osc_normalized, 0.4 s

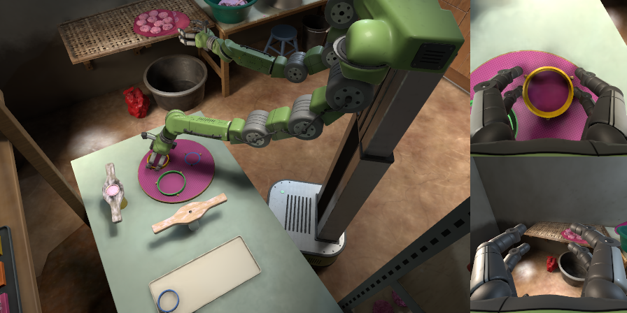R 707 -412 281, 86 -52 0, -52 -86 0, 69, tips 18 -43 147, 18 43 146, -18 42 146, -18 -42 146. L 728 155 38, 50 9 -86, 17 -99 0, 82, tips 18 49 147, 18 -49 146, -18 -50 146, -18 49 146. Base. Camera 264 848 1071, 10 -59 -80, -98 -17 0

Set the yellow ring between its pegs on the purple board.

[0.000, 0.000, 0.000, 0.000, 0.000, 0.000, -0.11, 0.000, 0.000, 0.000, 0.000, 0.000, 0.000, 0.000, 0.000, 0.000, 0.000, 0.000, 0.000, -0.004, 0.001, 0.008, 0.000, 0.000, 0.000, -0.68, 0.000, 0.049, 0.000, 0.000, -0.047, 0.000, 0.000, -0.104, 0.017, 0.000, 0.110, 0.022, 0.000, 0.000, 0.000]
